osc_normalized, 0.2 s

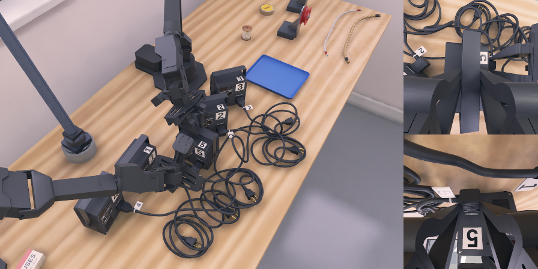R 363 115 50, 3 75 -66, -100 1 -3, 26. L 335 181 128, 45 -10 -89, 0 -99 11, 18. Camera 700 -362 928, -34 53 -78, 84 54 0

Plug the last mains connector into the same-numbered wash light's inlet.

[-0.006, 0.030, -0.016, -0.006, 0.000, 0.003, 0.51, 0.000, 0.000, 0.000, 0.000, 0.000, 0.000, 0.78]
